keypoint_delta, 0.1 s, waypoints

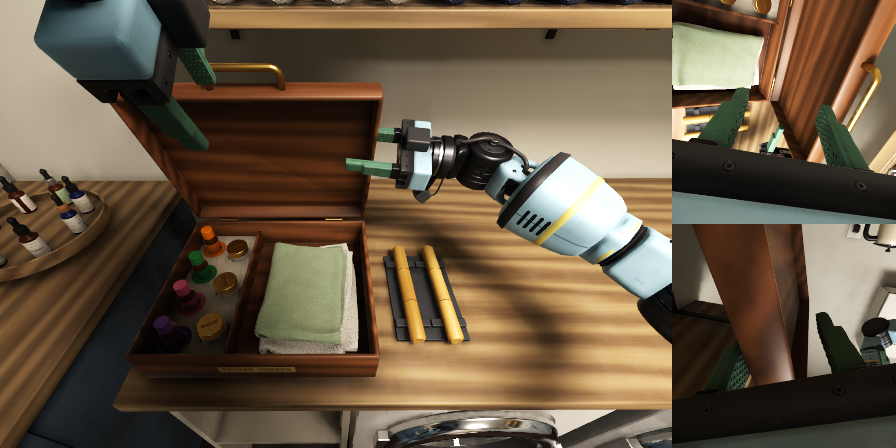R 32 227 441, -99 -4 13, -14 34 -93, 60. L -134 99 282, 0 84 55, -2 -55 84, 65. Base. Head 0 42. Camera 503, 0 67 74, 100 0 0

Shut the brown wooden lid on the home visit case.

R501514466491490471504515491 L500500501501501499500501499 B500499500 E501496
